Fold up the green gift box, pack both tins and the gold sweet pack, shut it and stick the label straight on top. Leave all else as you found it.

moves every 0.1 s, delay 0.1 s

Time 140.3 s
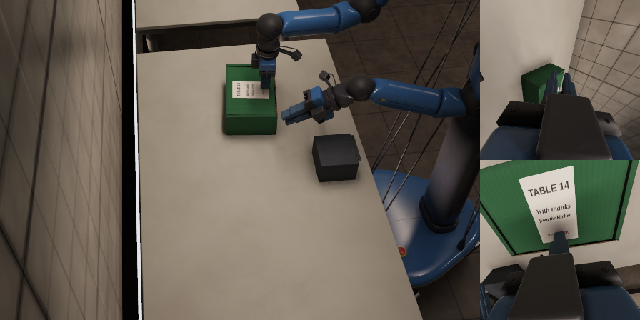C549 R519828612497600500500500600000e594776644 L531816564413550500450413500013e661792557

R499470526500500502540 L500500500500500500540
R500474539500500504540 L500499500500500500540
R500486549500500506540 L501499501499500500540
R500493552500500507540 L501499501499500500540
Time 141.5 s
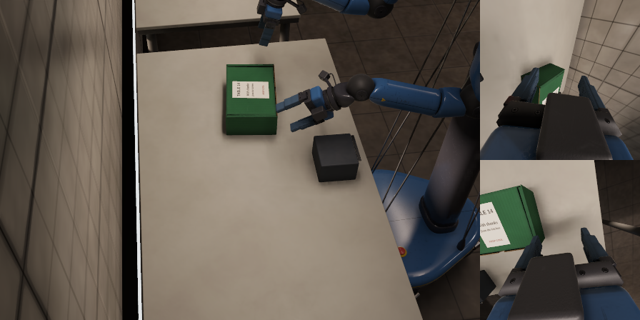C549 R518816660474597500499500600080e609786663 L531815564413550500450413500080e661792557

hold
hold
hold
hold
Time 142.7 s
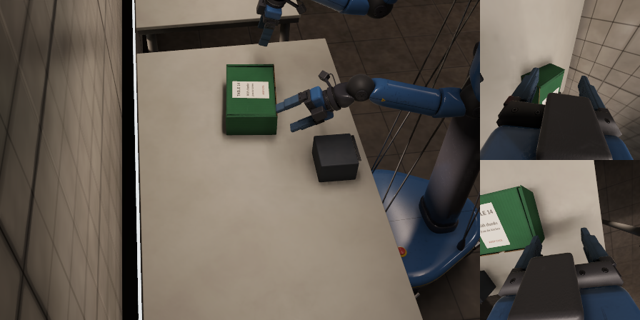C549 R518816660474597500500500600080e609786663 L531816564413550500450413500080e661792557

done
